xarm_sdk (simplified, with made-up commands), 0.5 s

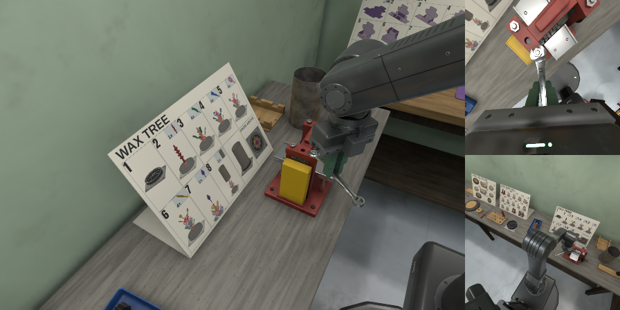R 389 -93 181, 0 0 -100, -60 -80 0, 13. Camera 326 355 626, 42 -59 -69, -84 -54 -5
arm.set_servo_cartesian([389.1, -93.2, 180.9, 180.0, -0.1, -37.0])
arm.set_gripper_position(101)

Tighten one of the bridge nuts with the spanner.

arm.set_servo_cartesian([407.9, -75.3, 181.3, 180.3, 0.1, -59.5])
arm.set_gripper_position(0)
